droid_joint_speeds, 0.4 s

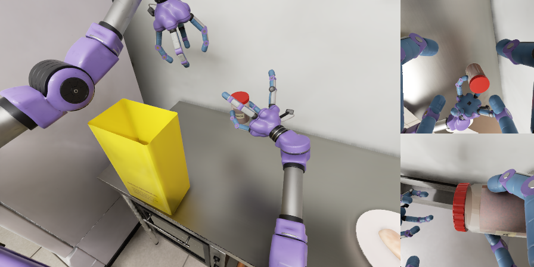R joints 21 24 84 -86 56 -53, 767 -246 246, 69 71 14, -37 50 -78, 187, tips 0 -148 155, 57 -5 179, -3 59 180, -139 0 161. L joints 92 -18 33 62 -140 -89, 781 -16 427, 22 -20 -95, 95 28 16, 116, tips 0 68 179, 67 0 179, 0 -67 179, -67 0 179. Camera 110 -279 668, 70 24 -67, 28 -96 -6

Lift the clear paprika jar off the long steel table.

[0.16, -0.22, 0.08, -0.40, 0.09, 0.11, 0.12, 0.000, 0.000, 0.000, 0.000, 0.000, 0.000, 0.000, 0.000, 0.000, 0.000, 0.000, 0.000, 0.01, -0.02, -0.04, -0.05, 0.11, -0.74, 0.41, 0.000, 0.000, 0.000, 0.000, 0.000, 0.000, 0.000, 0.000, 0.000, 0.000, 0.000, 0.000]
